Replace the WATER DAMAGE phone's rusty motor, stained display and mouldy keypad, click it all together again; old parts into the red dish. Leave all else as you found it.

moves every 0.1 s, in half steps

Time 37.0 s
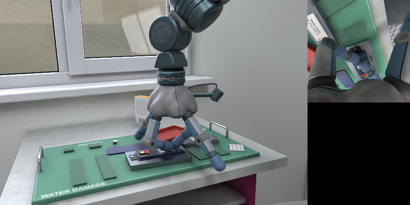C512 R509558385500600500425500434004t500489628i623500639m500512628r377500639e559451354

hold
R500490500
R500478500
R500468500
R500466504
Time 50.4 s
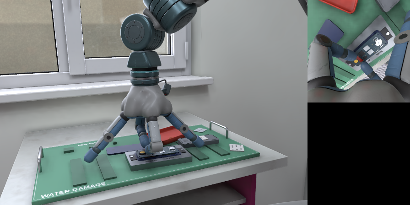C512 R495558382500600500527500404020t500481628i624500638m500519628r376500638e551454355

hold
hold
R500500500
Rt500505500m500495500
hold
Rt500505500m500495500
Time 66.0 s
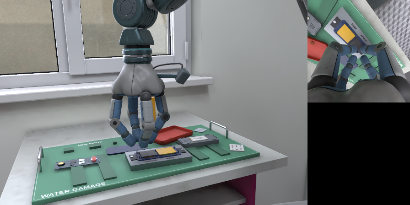C512 R493547381499600499405499468020t500480657i519500657m500519656r481500657e552451354

R528512501501516498500t500499500i501500500m500501500r499500500
R513514501500508500500t500501500i499500500m500499500r501500500
hold
R500504500t500501500
hold
Ri499500500r501500500
Rt500501500m500499500
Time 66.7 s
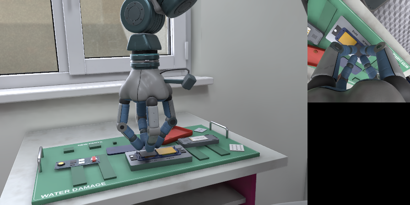C512 R495549381499600499404499474018t500481657i518500656m500518656r482500656e554451354

R500506500500498500500t500501500m500499500
R500514500500496500500t500499501i502500501m500501501r498500501
R500514500
R498508499
R501504498
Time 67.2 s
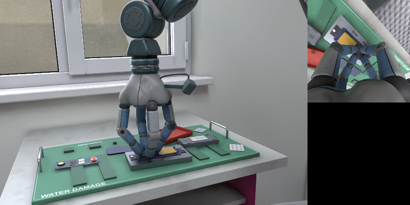C512 R495552381499600499404499472019t500481658i519500657m500519657r481500657e552452354

hold
hold
R500500500t500505500i496500500m500496500r505500500
hold
Rt500505500i496500500m500496500
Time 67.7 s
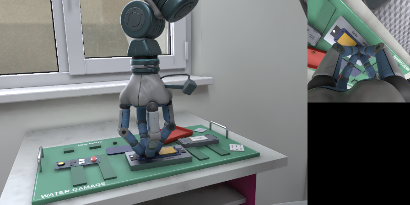C512 R495552381499600499404499472013t500484658i516500657m500516657r485500657e553452354

Rt500501500i496500500m500501500r505500500
Ri496500500m500501500r505500500
Ri496500500r500500499
Rt500502499i499500500m500499500r502500499
Rt500505498i496500498m500495498r506500497
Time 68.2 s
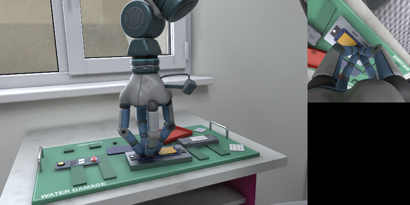C512 R495552381499600499404499472014t500484658i513500658m500517657r486500658e553452354

hold
hold
R498492499
R498480499
R500468500
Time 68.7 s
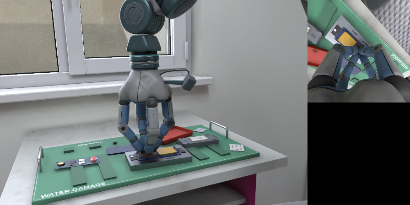C512 R495549381499600499404499472013t500485658i514500658m500517658r487500658e553451354

R499466506
R487476529
R476492557
R465508581e455530544
R462516595
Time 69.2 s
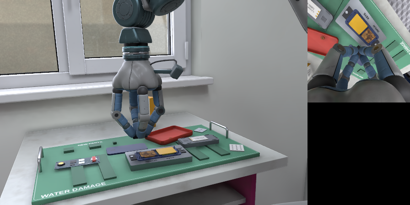C512 R490546395500600499404499472013t500485658i514500658m500517658r487500658e549454359

R463522595
R465524587
R473530567
R481534544
R491528522
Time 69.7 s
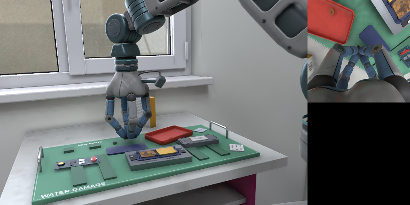C512 R482553413500600499404499472013t500485658i514500658m500517658r487500658e536463371

R497522507
R500514500
R501508498
R500504500
hold
hold
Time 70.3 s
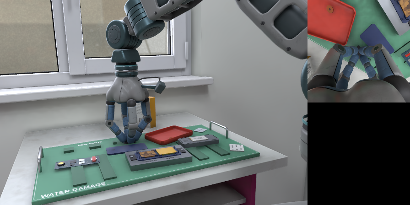C512 R482556413499600499404499472013t500486658i514500658m500517658r487500658e535464372

Rt500503499i496500498r504500498
Rt500500499i500500499m500498499r500500499
Rt500496500i504500500m500501500r495500500
Rt500495500i505500500m500502500r494500500
Rt500495500i506500500m500503500r494500500
Ri505500500
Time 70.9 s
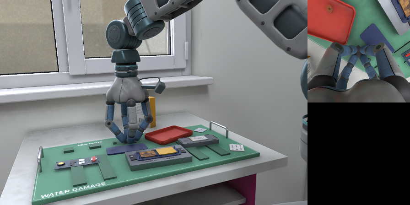C512 R482556413499600499404499472018t500481657i518500657m500518657r482500657e535464372

Rt500497500i504500500m500503500r497500500
Ri501500500
Rt500498501r499500501
Rt500499500i499500500m500499500r501500500
Rt500500501
hold
Rt500501500
R500496500
R500486500t500499500i501500500m500501500r498500500
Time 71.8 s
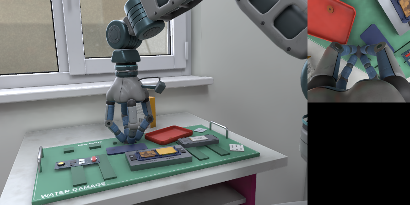C512 R482556413500600499404499472019t500480657i519500657m500519657r481500657e535464372

R500472500t500497500i503500500m500503500r497500500
R500464500m500504500r496500500
R510466487
R528474464
R548482440500502500500
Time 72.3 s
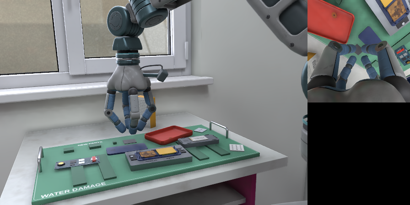C512 R485548410499600499404499472026t500478657i522500657m500522657r478500657e540460368

R560488426
R564492421
R564496421
R556500430
R546506444
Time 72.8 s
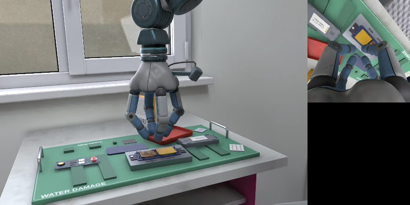C512 R501546390499600500404499473026t500477657i522500657m500523657r477500657e557451355

R530512461
R515516480
R505512493
R501506498
hold
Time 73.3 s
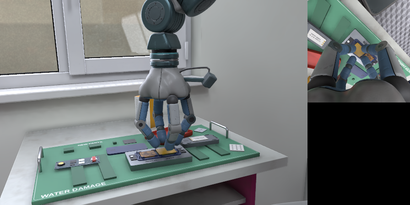C512 R505549384499600500404499473026t500477657i522500657m500523657r477500657e561450352

hold
hold
R500508500500502500500
R502514501
R502514501
R500508500
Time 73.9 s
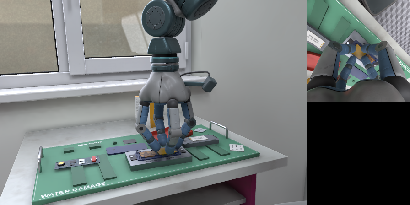C512 R506551384499600499404499473026t500477657i522500657m500523657r477500657e560450353

hold
hold
R500500500t500504500i496500500m500496500r504500500
hold
Rt500505500i496500500m500496500
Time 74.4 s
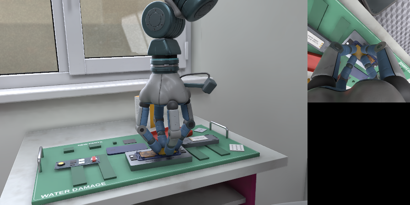C512 R505552384499600499404499473020t500481657i519500657m500520657r480500657e560450353

Rt500505500i496500500m500496500r504500500
Rt500499500i496500500m500501500r504500500
Rt500499500i496500501
Ri496500500m500500499r504500500
Ri495500500r499500500
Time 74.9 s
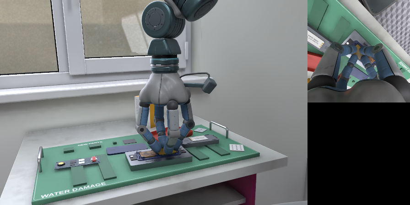C512 R505552384499600500404499473021t500480658i514500658m500520657r483500658e560450353

Rt500501500i499500500r501500500
Rt500504498i495500497m500495498r505500497
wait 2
R500490500r505500498
R500478500
R500468500
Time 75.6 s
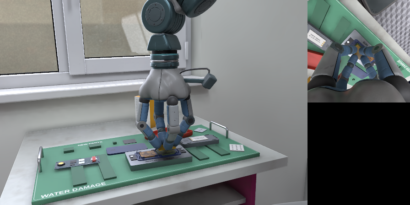C512 R505549384499600500404499473019t500481657i514500657m500520657r484500657e561450352

R504466502
R524478504
R549492508
R570504510
R577512513
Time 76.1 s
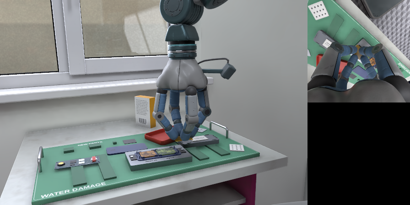C512 R517546386499600499404499473019t500481657i514500657m500520657r484500657e569448349

R577518513
R571522511
R551528507
R531532504
R514526504
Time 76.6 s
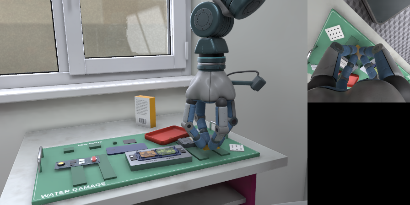C512 R531553388499600499404499473019t500481657i514500657m500520657r484500657e576448348

R506518502
R500512500
R500508500
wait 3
R498502499
hold
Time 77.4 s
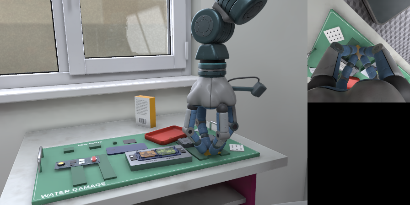C512 R531555388499600500404499474019t500482657i514500657m500520657r484500657e575448349

hold
R500502500t500502499i497500498m500496498r504500498
Rt500500499i502500499m500499499r500500499
Rt500497500i507500500m500502500r495500500
Rt500496501i508500501m500503501r494500501
Rt500496501i507500501r493500501
Rt500496502m500503501
